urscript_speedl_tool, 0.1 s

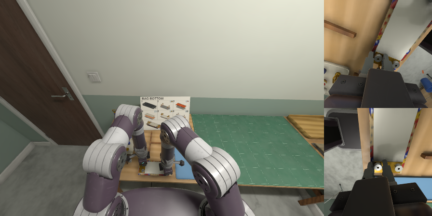R 29 837 275, 0 100 0, -19 0 98, 25. L -124 836 334, -1 100 0, 18 0 -98, 25. Base. Camera 880, 0 69 72, 100 0 0

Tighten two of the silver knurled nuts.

speedl(in_tool([-0.008, -0.003, -0.001, 0.01, 0.00, -1.79]), a=5) # right
rq_move(166) # right
speedl(in_tool([-0.002, 0.004, 0.007, 0.00, -0.03, -1.73]), a=5) # left
rq_move(163) # left
set_base([0.000, 0.000, 0.00])
